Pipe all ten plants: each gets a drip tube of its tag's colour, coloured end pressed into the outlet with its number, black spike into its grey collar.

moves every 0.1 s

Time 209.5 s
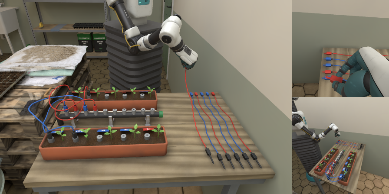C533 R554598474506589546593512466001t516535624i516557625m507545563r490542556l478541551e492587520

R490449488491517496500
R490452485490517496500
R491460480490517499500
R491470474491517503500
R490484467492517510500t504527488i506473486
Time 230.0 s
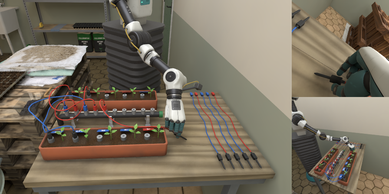C533 R534640395499600491500491400009t515530624i516564626m507544574r490540566l479539560e495574492

hold
hold
hold
Rt500504500i500495500
Rt500505500i500494500
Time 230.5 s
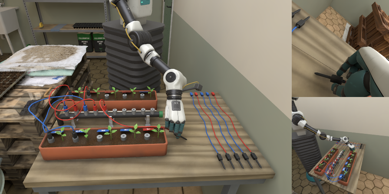C533 R534640395499600491500491400006t515532624i515562626m507544574r490540566l479539560e496574491

Rt500505500i501493500
Rt500505500i501493500
Rt501510497i502489496m500500499r500500499l500500499
Rt502522491i504477489m500500497r500500497l500500498
Rt504534483i506468481l501500497
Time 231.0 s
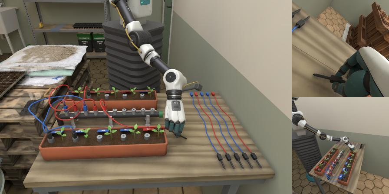C533 R534640395499600491500491400001t514534624i517556625m507544573r490540564l479539558e496574491

Ri506470483m500500497r500500497
Rt506534484i505470484m500500497r500500497l501501497
R500497502t508533484m500500497r500500497
R500496502t510533484m500500497r500500497l500500498
R500492502m500500497r500500497l500500498
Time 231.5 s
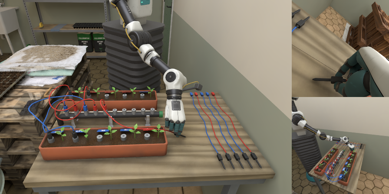C533 R534640395499600492500492400000t511535624i517556625m507544568r490540560l479539555e496574492

R500486501
R499479501t510533484m500500497r500501497l500501498
R499473502
R499467502500500501500t510533484m500500497l500501498
R500462502499500502500
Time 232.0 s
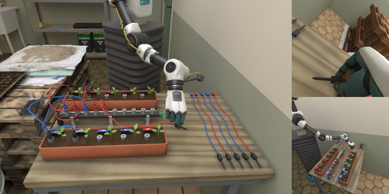C533 R534628395498600491500491400000t512535624i517556625m507544564r490541557l478540552e493576493

R499458503499499504500m500501498r500501499l500501499
R498455505498499505500
R494456508498498508500
R490458513498498511500t511533484i506470484r499502499l500501500
R484463519498497515500
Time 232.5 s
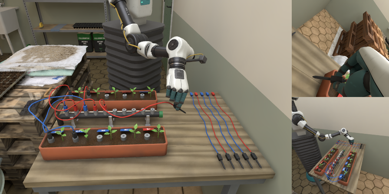C533 R530607399485598487504488401001t514535624i516556625m507545563r490542556l478542551e492578494

R478468525498497518500
R474474529499497520500
R472479531499497521500
R470485533499497522500t501533484
R468491534499497522500
